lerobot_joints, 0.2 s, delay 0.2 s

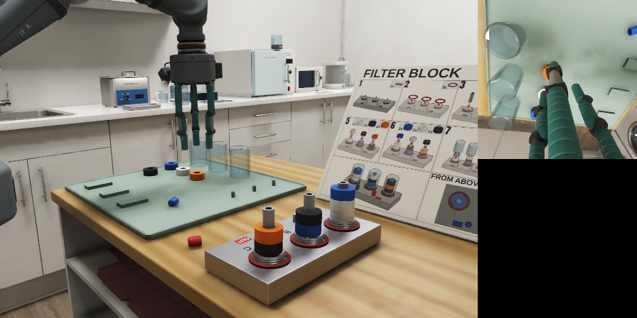R joints -66 75 41 68 -25 84 1, 567 71 102, 0 -1 -100, -55 -83 0, 48. Torso joints 720. Base. Camera 40 -687 267, 64 74 -22, 75 -66 -2
{"j1.pos": -65.7, "j2.pos": 74.6, "j3.pos": 41.1, "j4.pos": 68.1, "j5.pos": -24.5, "j6.pos": 83.5, "j7.pos": 0.6, "grip.pos": 38, "t1.pos": 720.2, "forward.pos": 0.0, "left.pos": 0.0, "turn_left.pos": 0.0}

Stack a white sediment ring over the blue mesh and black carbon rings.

{"j1.pos": -72.3, "j2.pos": 73.1, "j3.pos": 46.3, "j4.pos": 65.1, "j5.pos": -23.0, "j6.pos": 80.3, "j7.pos": 6.6, "grip.pos": 38, "t1.pos": 720.3, "forward.pos": 0.0, "left.pos": 0.1, "turn_left.pos": 0.0}
